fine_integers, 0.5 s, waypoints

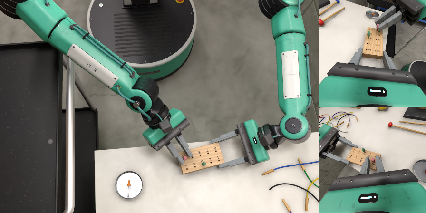R 842 84 54, 66 47 -58, 58 -81 1, 18. L 837 188 23, 14 -87 -48, -99 -16 0, 60. Camera 991 1 912, -32 3 -95, 9 100 1
84186,8389,5388,-24540,-7976,-12627,1836,83671,18777,2290,17109,-14552,10172,5977

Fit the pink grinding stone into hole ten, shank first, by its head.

81803,6889,12180,-24537,-7976,-12630,1837,83654,18792,2355,17161,-14606,10125,8577
